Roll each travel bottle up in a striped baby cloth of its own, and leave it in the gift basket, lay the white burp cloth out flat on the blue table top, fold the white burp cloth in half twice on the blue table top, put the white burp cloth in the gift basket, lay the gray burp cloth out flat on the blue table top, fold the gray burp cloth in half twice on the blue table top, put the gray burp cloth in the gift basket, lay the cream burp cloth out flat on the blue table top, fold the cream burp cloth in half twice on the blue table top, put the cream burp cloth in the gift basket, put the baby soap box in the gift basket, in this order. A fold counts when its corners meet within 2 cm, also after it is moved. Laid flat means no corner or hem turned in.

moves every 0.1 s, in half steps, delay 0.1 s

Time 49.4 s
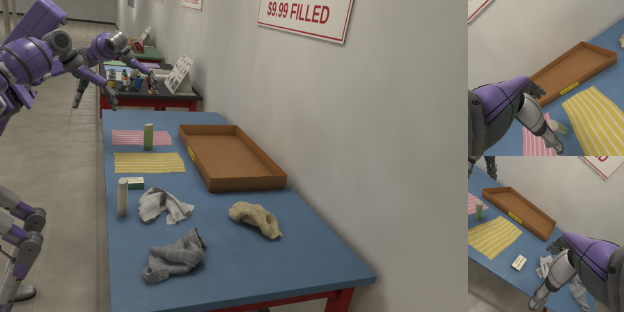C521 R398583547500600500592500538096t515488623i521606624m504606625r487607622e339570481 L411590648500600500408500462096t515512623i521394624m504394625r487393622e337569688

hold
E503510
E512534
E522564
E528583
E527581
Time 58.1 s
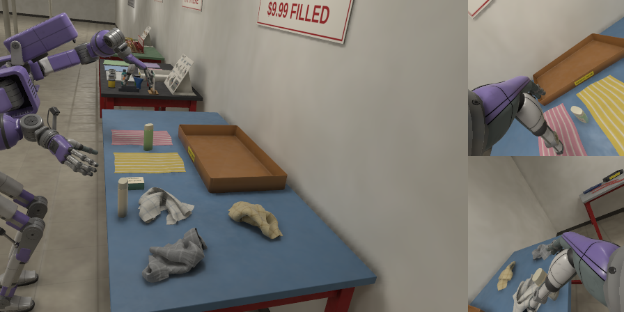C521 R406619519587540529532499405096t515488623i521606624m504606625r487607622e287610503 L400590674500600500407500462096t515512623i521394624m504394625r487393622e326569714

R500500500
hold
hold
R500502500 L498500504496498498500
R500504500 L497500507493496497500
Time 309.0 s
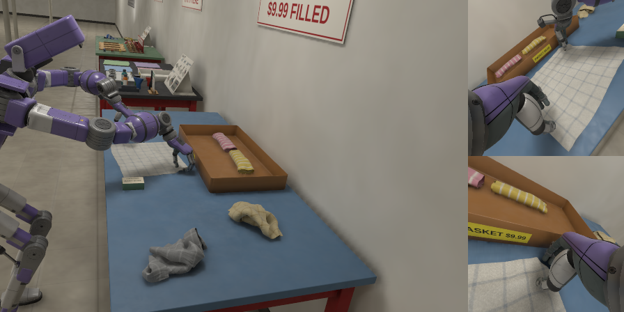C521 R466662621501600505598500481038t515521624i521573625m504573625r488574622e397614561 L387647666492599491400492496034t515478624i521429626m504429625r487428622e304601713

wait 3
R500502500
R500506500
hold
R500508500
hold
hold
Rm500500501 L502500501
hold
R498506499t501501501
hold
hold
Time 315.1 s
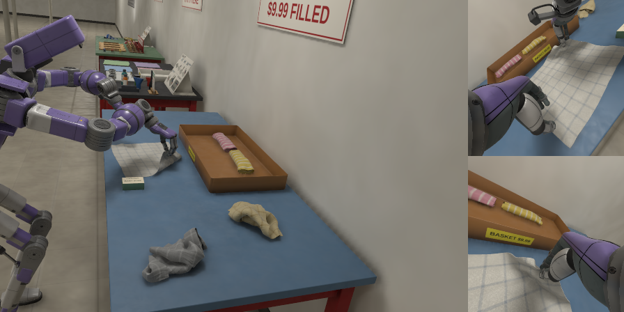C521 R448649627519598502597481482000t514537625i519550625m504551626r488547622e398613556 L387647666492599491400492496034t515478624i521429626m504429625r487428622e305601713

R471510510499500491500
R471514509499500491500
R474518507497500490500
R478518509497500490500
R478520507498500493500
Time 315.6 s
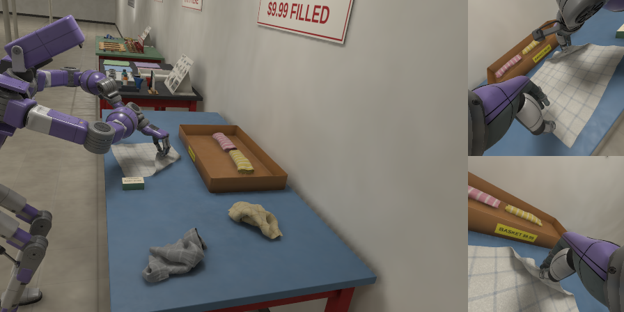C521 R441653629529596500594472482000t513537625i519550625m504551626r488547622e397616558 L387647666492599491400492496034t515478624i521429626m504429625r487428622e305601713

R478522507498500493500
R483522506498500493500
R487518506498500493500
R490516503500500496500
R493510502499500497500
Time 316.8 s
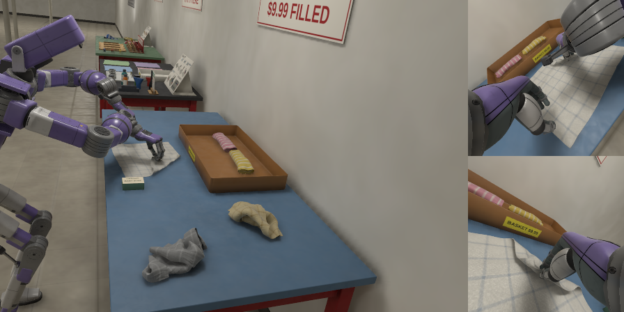C521 R437658631533594499593467483000t514536625i520549625m504551625r488548622e395620560 L387647666492599491400492496034t515478624i521429626m504429625r487428622e305601713

R502502501503500510500t501504499i501505501m500503500r500506500
R500506500503500514500t501498499i501510499m500509501r500508500e503494497
R500508500504500518500t501492500i500513499m500509501r500509500
R493508502504500523500i500509499r500508500
R483510505505500525500t500496500i500503500m500503500
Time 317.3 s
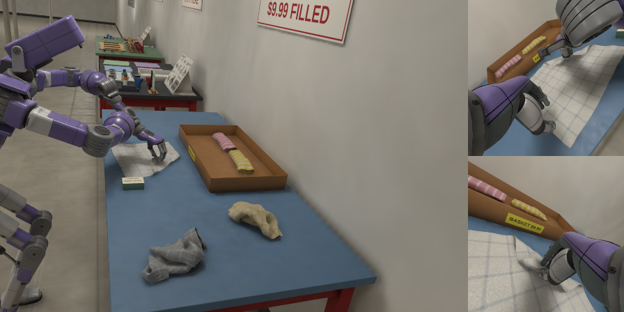C521 R436660631520598502596481482016t515532624i521564625m504562626r488561622e395620559 L387647666492599491400492496034t515478624i521429626m504429625r487428622e305601713

R478510509504500523500t500499500
R475506510503498520500
R471504510501498513500
R471502510501496509500
R471500510501492509500
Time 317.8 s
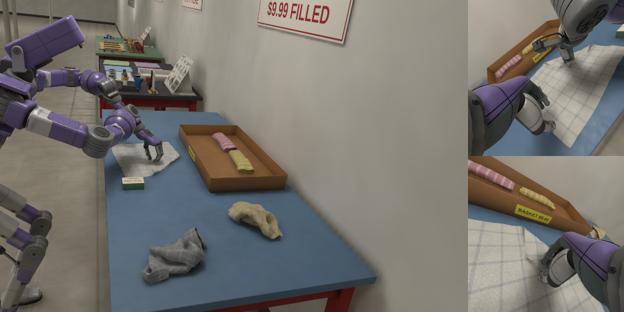C521 R428661634503600504599497484017t515531624i521563625m504563625r488563622e395621560 L387647666492599491400492496034t515478624i521429626m504429625r487428622e305601713

R476494508503488510500
R485484505504486508500
R495472502502486505500
R500468500500488504500e510476491
R500468500502486505500
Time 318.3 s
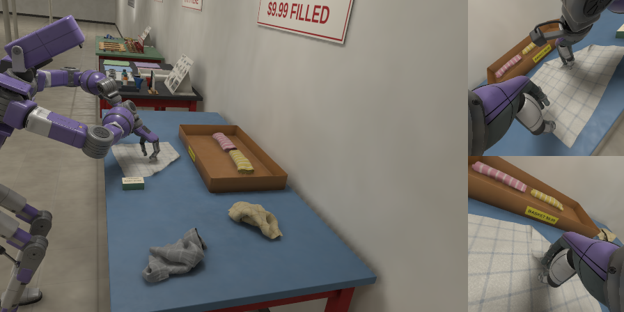C521 R425656635497600506600503495017t515531624i521563625m504563625r488563622e396619558 L387647666492599491400492496034t515478624i521429626m504429625r487428622e305601713

R501468498504482506500
R502470494504478508500t500499500m500501500r500501500
R507472486504476508500
R511476481505476508500i500501500
R513480475504478508500
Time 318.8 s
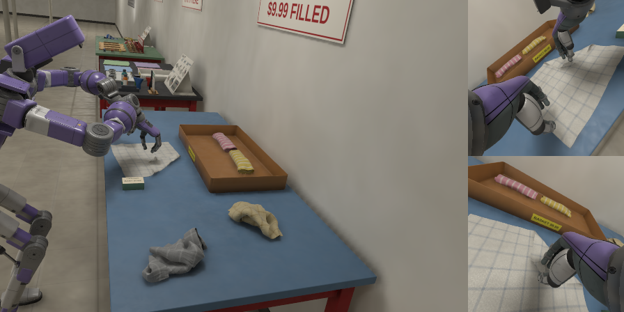C521 R426649633490599508599509514018t515530624i521563625m504563625r488564622e398616551 L387647666492599491400492496034t515478624i521429626m504429625r487428622e305601713

R513484475504480508500
R514488473504482506500
R515490471504484506500
R515490471502486505500
R515492471503486503500m500501500r500501500
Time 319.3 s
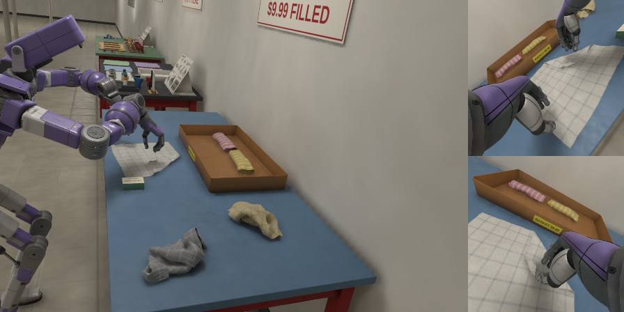C521 R430645625482598509594514532019t515530624i521564625m504563625r488564622e398614542 L387647666492599491400492496034t515478624i521429626m504429625r487428622e304601713

R515494471503488503500
R515496471502488505500
R517496472502488505500
R515498471503488503500t500499500
R516498470503488503500
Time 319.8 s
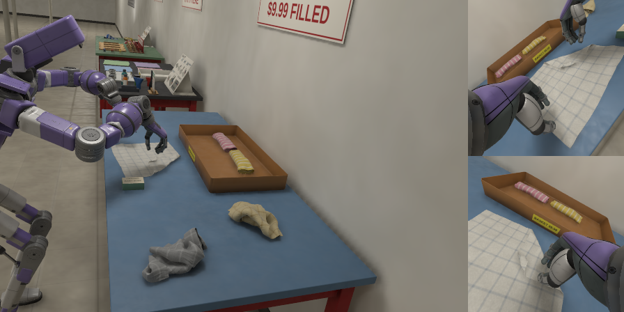C521 R433644618478597509590516541019t515530624i521564625m504564625r488565622e397614534 L387647666492599491400492496034t515478624i521429626m504429625r487428622e305601713

R516498470503488503500
R513498475503490503500e498492478
R512500479501492503500
R510498485
R507500488500496500500
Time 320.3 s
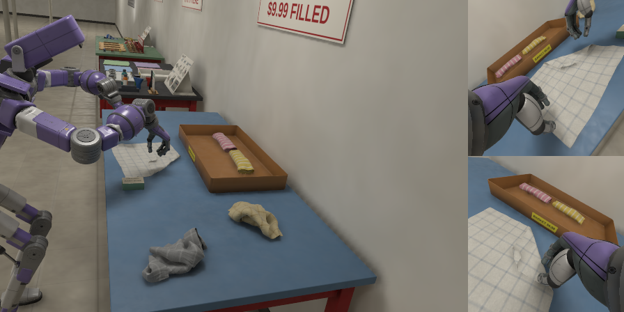C521 R436644612475596509586517549020t515529624i521564625m504564625r488565622e397613529 L387647666492599491400492496034t515478624i521429626m504429625r487428622e304601713

hold
hold
R500500500
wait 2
R501500503500504500500
R502500507498510499500
R502500511497516497500
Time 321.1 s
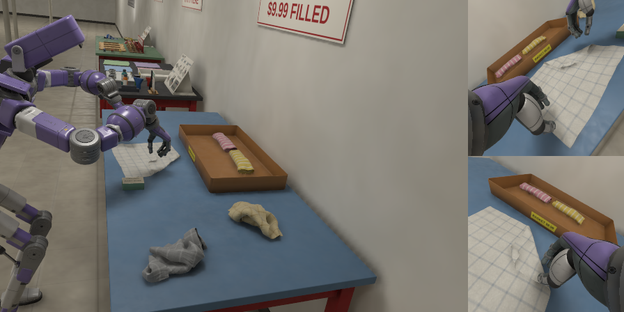C521 R437644611475596510586517548020t515529624i521564625m504564625r488565622e397613529 L387647666492599491400492496034t515478624i521429626m504429625r487428622e305601713

R503500514498520495500i500501500
R505502517496524494500t500501500i500500501
R504502518494528493500m500499500r500499500
R505504521494530493500t500504499i500498499m500498499
R505504521496530494500t500499500i500499500m500499500
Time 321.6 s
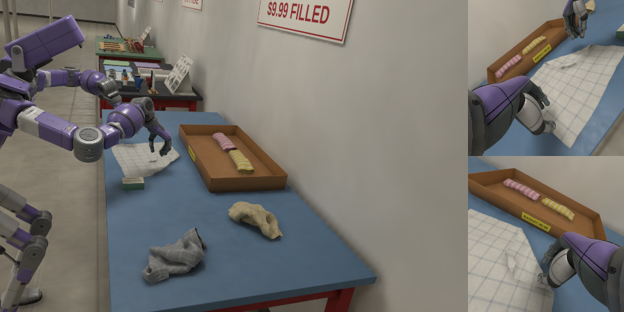C521 R438644615482598510595515528019t515530624i521564626m504564625r488564622e398613535 L387647666492599491400492496034t515478624i521429626m504429625r487428622e305601713

R505504521494530493500t500500501
R505506521494532493500r500499500
R504510523494530493500t500504499i500497499m500498499
R504512523494530493500t500502500i500498500m500499500
R504516525494530493500i500499500e501496549
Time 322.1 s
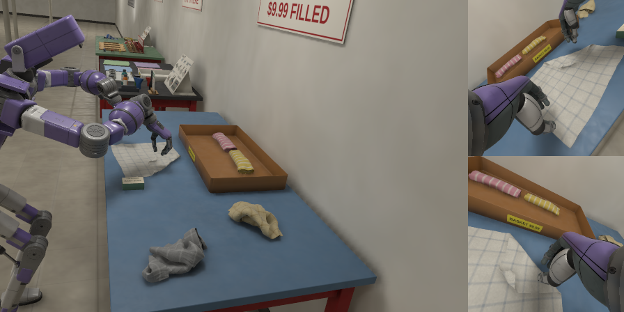C521 R440646621490599509600510500015t515532624i521562625m504562625r488563622e399613547 L387647666492599491400492496034t515478624i521429626m504429625r487428622e305601713

R505518527494530493500t500499500r500499500
R504524529494528493500t500501500i500499500m500499500
R503532533496524494500m500499500r500498500
R502538530498516495500m500498500
R501540526499508497500m500499500
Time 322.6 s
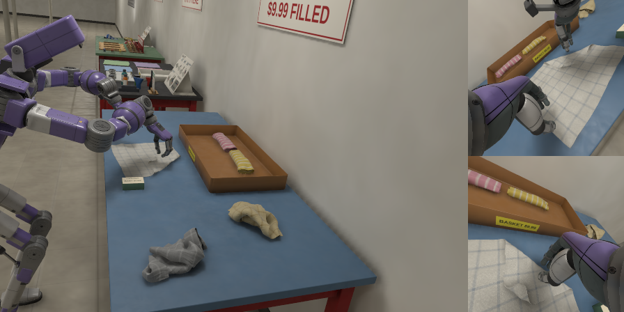C521 R441653629498600506597504475013t515533625i521561626m504561625r488561622e397615560 L387647666492599491400492496034t515478624i521429626m504429625r487428622e305601713

R502540518
R500536511
R500526506
R499520504
hold
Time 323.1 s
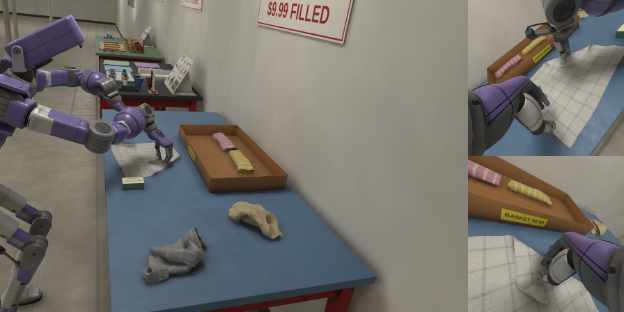C521 R441662632498600506596504473013t515533625i521561626m504561625r488561622e395618564 L387647666492599491400492496034t515478624i521429626m504429625r487428622e305601713

hold
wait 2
R500502500
hold
R500504500
hold
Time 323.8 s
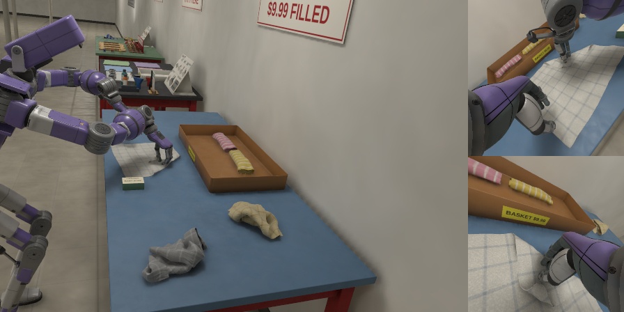C521 R441662632498600506596504473013t515533625i521561626m504561625r488561622e395619564 L387647666492599491400492496034t515478624i521429626m504429625r487428622e305601713

R500502500
R500504500
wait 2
Rt500498500i500502500m500503501r500502500
R497502501i500503500m500504501r500503500
R495502502r500502500
R495502502t500496500i500506500m500506501r500503500
R495504502t500498500i500502500r500501500
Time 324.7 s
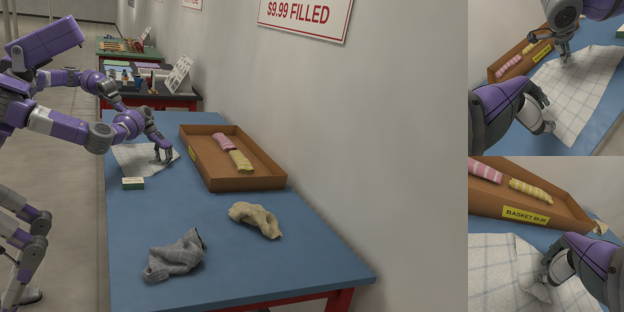C521 R441662632498600506596503473018t515531625i521564625m504563625r488564622e395619564 L387647666492599491400492496034t515478624i521429626m504429625r487428622e305601713

R495504502t500495500i500504500m501508500r500505500
R495502502t500498500i500501500m501506500r500502500
R493502502t500495500i500505500m501509500r500505500
R493502502t500498500i500503500m500506501r500502500
R495502502t500494500i500507500m500509501r500506500
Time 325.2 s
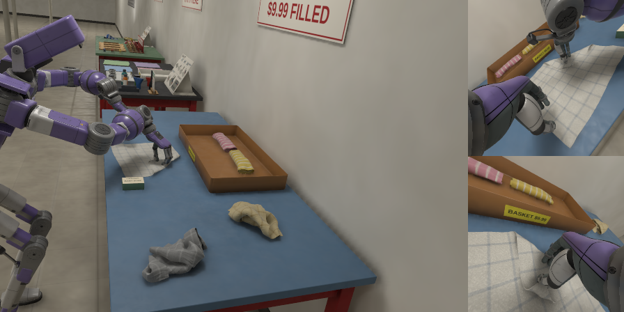C521 R439663633498600506596503473030t515526625i521569625m505571624r488569622e395619564 L387647666492599491400492496034t515478624i521429626m504429625r487428622e305601713

R495502502t500497500i500504500m499505501r500503500
R496502500t500494500i500507500m499509501r500505500
R496504500t500497500i500504500m499506501r500502500
R494504500t500494500i500504500m500508501r500505500
R493502502t500497500i500501500r500503500
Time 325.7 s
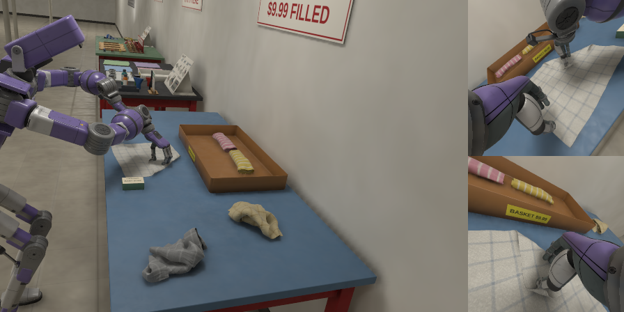C521 R438662633498600506596503473043t515520625i521577625m504578625r488575622e394620564 L387647666492599491400492496034t515478624i521429626m504429625r487428622e305601713

R496504500t500495500i500503500m500508500r500505500
R496504500i500501500m500506500
R496504500t501495500i500504500m500508500r500505500
R496502500i500502500m500505501r500503500
R493502502t500495500i500505500m500508501r500505500
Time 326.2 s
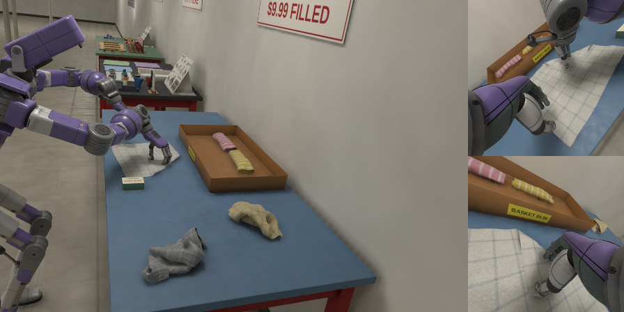C521 R436662634498600506596503473055t515513625i521581625m504585624r488582622e394620564 L387647666492599491400492496034t515478624i521429626m504429625r487428622e305601713

R493502502t500497500i500502500m499505501r500503500
R495504502t500495500i500505500m499507500r500505500
R496504500t500497500i500503500m500505500r500503500
R494504500t500495500i500505500m500507500r500505500
R494504500m500505500r500503500
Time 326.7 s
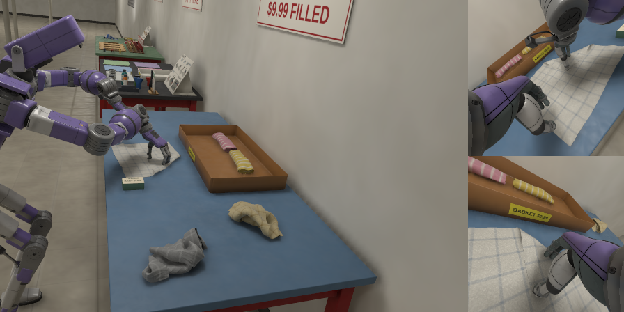C521 R435662634499600506596503473067t515507625i521587625m504592625r488587622e394620564 L387647666492599491400492496034t515478624i521429626m504429625r487428622e305601713

R495504502t500494500i500505500m500507500r500505500
R495502502t500496500
Rm500504501
Rm500501501
Rt500504500i500498500m500499500r500496500
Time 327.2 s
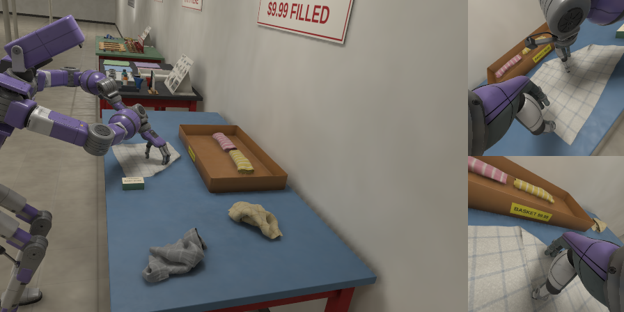C521 R434662635499600506596503473078t515501625i521592626m504597625r488593622e394620564 L387647666492599491400492496034t515478624i521429626m504429625r487428622e305601713

R500504500t500511500i499494500m500496500
Rt501517500i499490500m500494500
Rt501516499i500490500m500492500r500497500
Rt500508499m500491500r500494500
Ri500495499m500491500r500491500
Ri500496500m500492501r500491500
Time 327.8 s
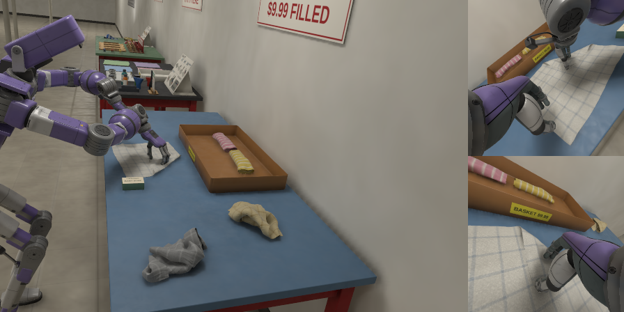C521 R434662635499600506596503473050t516520624i521580625m504589625r488585622e394621564 L387647666492599491400492496034t515478624i521429626m504429625r487428622e305601713

Rt500499500r500493500
Rm500496500r500495500
Ri500499500m500497500r500496500
Rt500499500m500497500
hold
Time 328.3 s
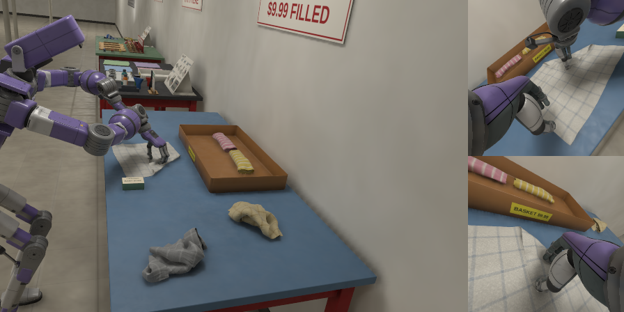C521 R434662635498600506596503473046t515518624i521576625m504582625r488574622e394621564 L387647666492599491400492496034t515478624i521429626m504429625r487428622e305601713

hold
R497502501t500494501i500505501m500503501r500505500
R495502502t500496500i500503500m500499500
R493502502t500490500i500509499m500505500r500512500
Rt500497500i500503499m500499500r500505500
R496502500t500493500i500507500m500505500r500508499
R495502502t500498500i500502500m500502500r500502499
